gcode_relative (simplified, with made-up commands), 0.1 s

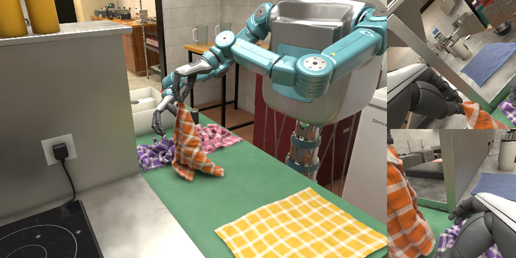R 567 -162 118, -6 70 -71, 100 8 0, 68, tips 15 5 125, 21 88 125, 4 88 125. L 577 -60 273, 30 -5 -95, -94 16 -30, 0, tips 15 -42 125, 23 -52 126, 4 -49 125. Base. Camera 1001 750 601, -45 -78 -44, -86 51 -3

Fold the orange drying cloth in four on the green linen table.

T1 G91 G1 X1.2 Y6.2 Z-5.5 A1.7 B-0.2 C-0.8 S68.2
